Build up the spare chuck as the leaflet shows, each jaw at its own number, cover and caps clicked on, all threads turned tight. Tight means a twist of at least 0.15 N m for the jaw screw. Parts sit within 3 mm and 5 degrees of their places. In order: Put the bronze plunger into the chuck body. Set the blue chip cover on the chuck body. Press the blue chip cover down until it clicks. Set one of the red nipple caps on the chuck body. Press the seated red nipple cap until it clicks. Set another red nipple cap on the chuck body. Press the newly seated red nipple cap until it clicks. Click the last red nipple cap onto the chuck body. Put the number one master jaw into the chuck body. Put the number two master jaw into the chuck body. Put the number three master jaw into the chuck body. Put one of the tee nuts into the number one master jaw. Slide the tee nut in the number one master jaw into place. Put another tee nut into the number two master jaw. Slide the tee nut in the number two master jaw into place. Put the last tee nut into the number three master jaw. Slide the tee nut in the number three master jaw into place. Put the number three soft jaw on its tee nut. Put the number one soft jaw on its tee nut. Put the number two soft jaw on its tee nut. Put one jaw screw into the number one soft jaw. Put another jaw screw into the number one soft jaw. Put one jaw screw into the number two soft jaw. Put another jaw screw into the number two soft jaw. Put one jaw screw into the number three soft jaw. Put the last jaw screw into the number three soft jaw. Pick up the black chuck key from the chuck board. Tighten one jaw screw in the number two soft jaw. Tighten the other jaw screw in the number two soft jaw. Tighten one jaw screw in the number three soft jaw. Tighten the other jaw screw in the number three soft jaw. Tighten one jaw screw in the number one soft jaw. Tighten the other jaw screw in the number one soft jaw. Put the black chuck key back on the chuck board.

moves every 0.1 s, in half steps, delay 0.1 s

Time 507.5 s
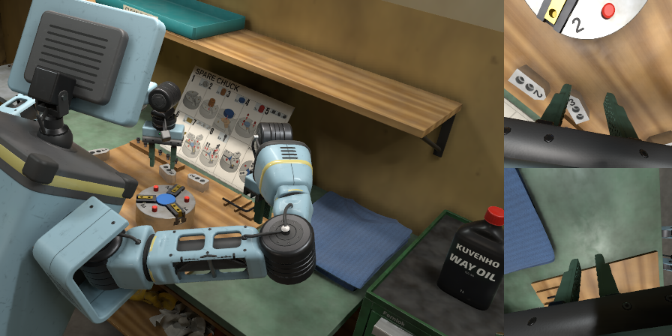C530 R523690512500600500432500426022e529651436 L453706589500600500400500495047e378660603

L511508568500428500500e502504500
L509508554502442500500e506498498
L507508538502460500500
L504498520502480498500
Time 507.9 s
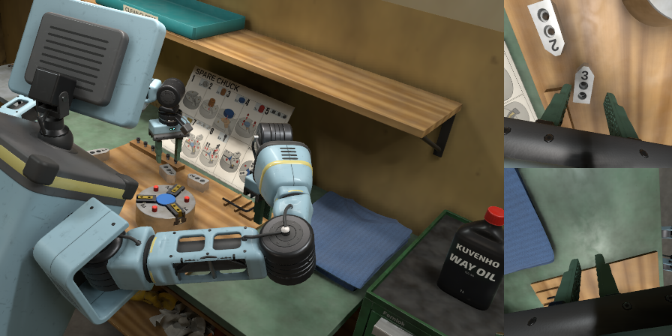C530 R523690512501600500432500426022e529652436 L455707603500600500414500449047e379661603

L500506504500494500500
hold
L500500498500500500500
hold
L500504500
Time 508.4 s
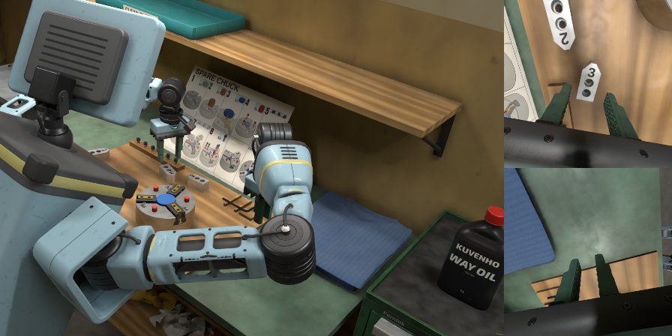C530 R523690512500600500432500426022e529651436 L456708604500600500417500444047e379660603

L500528498
L500554496
L500560498
L498548500
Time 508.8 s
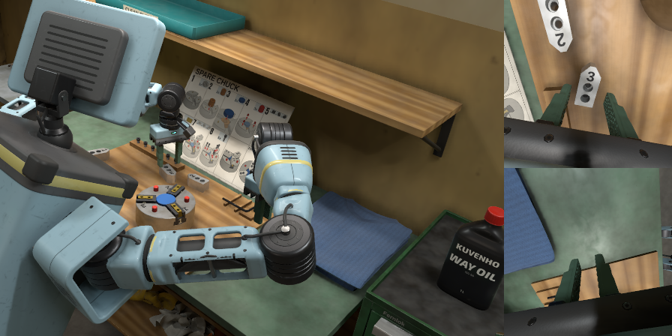C530 R523690512500600500432500426022e529651436 L456714604500600500417500444047e379663603

L498526500
L500508500
hold
L500500500500500500460
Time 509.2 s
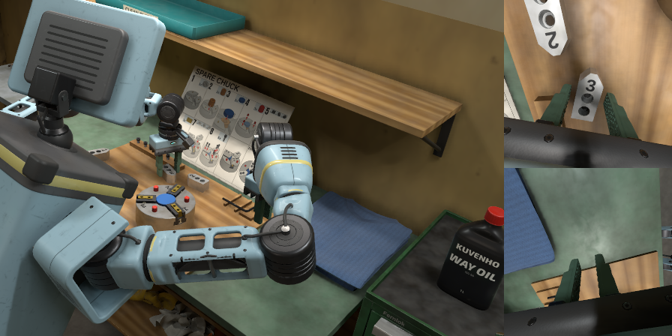C530 R523690512500600500432500426022e529651436 L455720604500600500417500444047e379667604

L500500500500500500460
L500500500500500500460
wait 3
L500500500500500500460
L500500500500500500469
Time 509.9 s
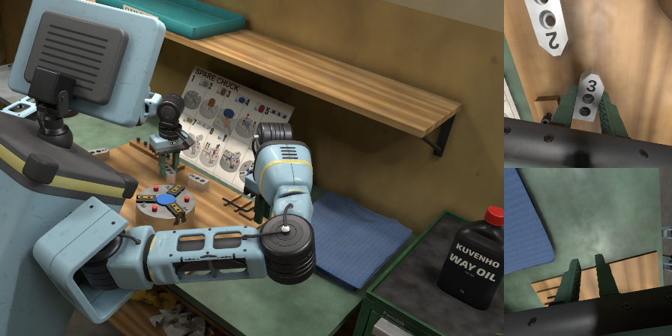C530 R523690512500600500432500426022e529651436 L455720604500600500417500444031e379667604

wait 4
L500490500
L500478496500498500500
L502450476500484500500
L503432450500470500500e510458494
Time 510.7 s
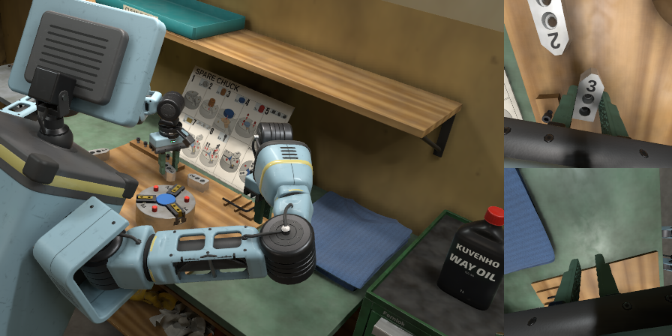C530 R523690512500600500432500426022e529651436 L455718603500600500419500442031e379666604

L507432428500458500500
L506444412500450500500
L506456408500446500500
L506458408500442500500
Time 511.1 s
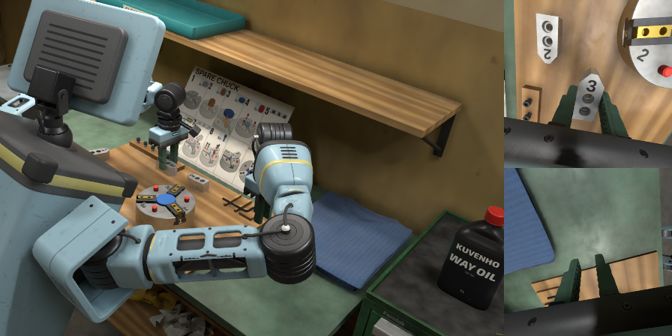C530 R523690512500600500432500426022e529651436 L457705586500600500442500419031e381659602

L504464406498442500500e530468481
L506470404498442500500e534466477
L506472402500442500500e538466473
L506474408500444500500e536470473
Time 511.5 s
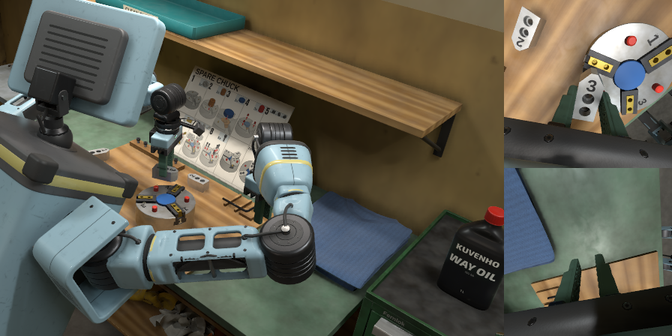C530 R523690512500600500432500426022e529651436 L458698566500600500482500402031e388652598

L505478426500454500500e532476475
L503486448498468500500e522482482
L502492474498482500500
L500496492
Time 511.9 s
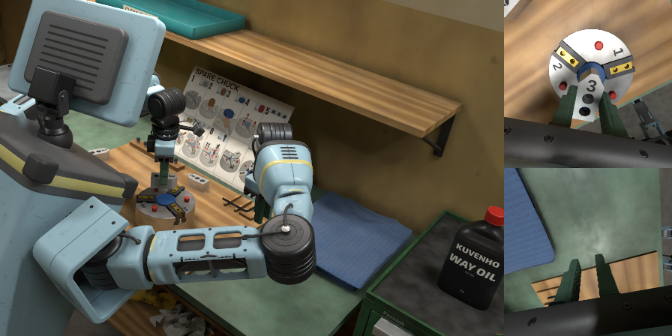C530 R523690512500600500432500426022e529651436 L459694551500600500511500401031e394647593

hold
hold
L472502497
L448506493
